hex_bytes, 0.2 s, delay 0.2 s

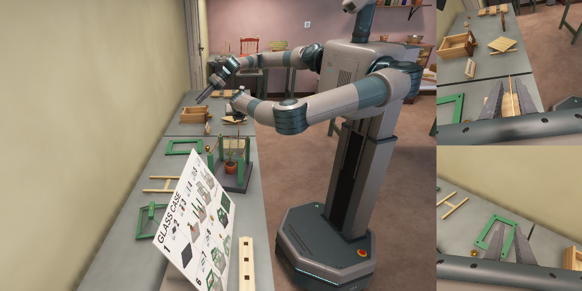R -125 468 1350, -73 64 -23, -31 0 95, 22. L 88 543 1258, 5 64 77, 100 1 -7, 28. Base. Camera 724, -2 49 87, 100 4 0

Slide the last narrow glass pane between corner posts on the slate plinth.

800800800800800800D3477680987180C7FF812C79800800800
